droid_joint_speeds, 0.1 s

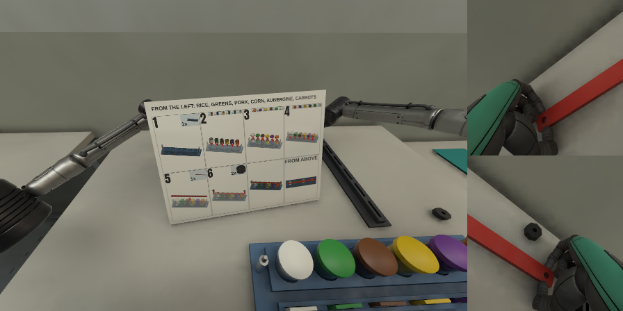R joints 110 47 -121 74 82 -37 35, 675 -306 -2, 0 0 -100, 100 2 0, 10, tips 17 29 108, 17 64 109, 6 44 74, -10 40 66, -21 39 60. L joints 71 36 -60 80 42 -68 40, 668 188 -3, 0 0 -100, -100 -2 0, 12, tips 17 -27 107, 18 -64 108, 6 -44 74, -10 -40 66, -21 -39 59. Torso joints 210. Base. Head -2 34. Camera 160 -4 412, 72 -3 -69, -4 -100 1

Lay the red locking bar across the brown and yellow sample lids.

[0.07, 0.04, 0.03, 0.05, 0.01, -0.08, -0.02, 0.89, 0.001, 0.021, -0.006, 0.000, -0.032, -0.005, 0.000, -0.001, -0.022, 0.000, 0.010, -0.021, -0.002, 0.000, -0.021, 0.04, 0.00, 0.02, 0.00, 0.02, -0.05, -0.02, 0.91, 0.000, 0.000, 0.000, -0.001, 0.020, -0.008, 0.000, 0.000, 0.000, 0.000, 0.000, 0.000, -0.001, 0.000, -0.012, 0.000, 0.000, 0.000, 0.00, 0.00, 0.00]
